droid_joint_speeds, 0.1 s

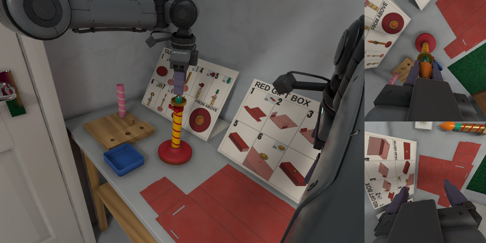R joints -12 4 -6 110 -13 -78 91, 426 -199 297, 33 4 -94, -89 -32 -33, 94. L joints 11 -3 8 82 -60 -95 0, 464 206 267, 0 0 -100, -79 -61 0, 31. Torso joints 772. Base. Camera 33 -230 540, 61 58 -54, 72 -69 7

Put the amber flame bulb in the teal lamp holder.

[0.00, 0.00, 0.00, 0.00, 0.00, 0.00, 0.00, 0.00, 0.16, 0.01, 0.15, -0.21, -0.82, 0.04, -1.20, 0.71, 0.000, 0.000, 0.000, 0.00]
